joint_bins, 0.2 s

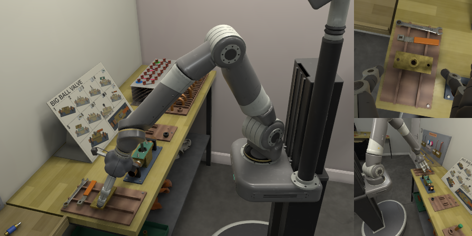R joints -33 21 -19 117 -17 23 117, 626 111 78, 42 -7 -90, -13 -99 2, 133, tips 0 -80 175, 30 124 157, 0 77 178, -30 125 157. Torso joints 666. Base. Camera 306 1044 932, 5 -85 -52, -100 -3 -4

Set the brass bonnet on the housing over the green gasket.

130 132 129 127 130 125 128 224 128 128 128 128 128 128 128 128 128 128 128 128 128 128 128 128
